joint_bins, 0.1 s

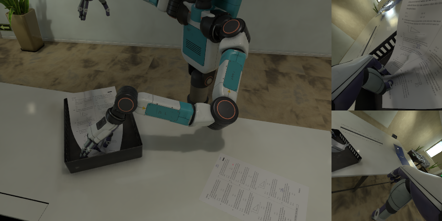R joints 110 72 -72 124 -94 94 -128, 423 -269 299, 0 0 -100, 100 0 0, 93, tips 15 -10 122, 21 103 119, 4 105 123, -13 105 119, -28 101 98. L joints 54 40 -45 89 48 -72 21, 629 214 24, -1 0 -100, -98 22 1, 5, tips 17 -39 121, 21 -59 122, 4 -59 123, -14 -121 111, -32 -110 92. Torso joints 496. Camera 770 831 703, -42 -63 -65, -84 54 1

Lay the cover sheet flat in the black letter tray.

128 128 128 128 128 128 128 255 128 128 128 128 128 128 128 128 128 128 128 128 128 128 128 128 128 128 128 128 128 128 14 128 128 128 128 128 128 128 128 128 128 128 128 128 128 128 128
